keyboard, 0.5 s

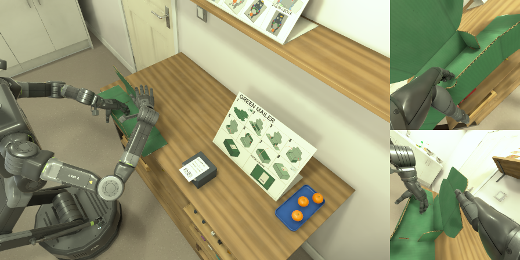R -251 927 890, -12 90 43, -22 -44 87, 29, tips 55 104 74, 28 144 96, 4 154 102, -18 145 98, -40 123 85. L -427 1098 986, 4 100 3, -91 5 -42, 96, tips 15 13 123, 21 -104 125, 4 -107 126, -12 -106 121, -28 -103 103. Base. Camera 1932, 0 78 63, 100 0 0

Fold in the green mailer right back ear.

R> d26 r3 w20 index -1 0 0 L> middle 1 0 -1
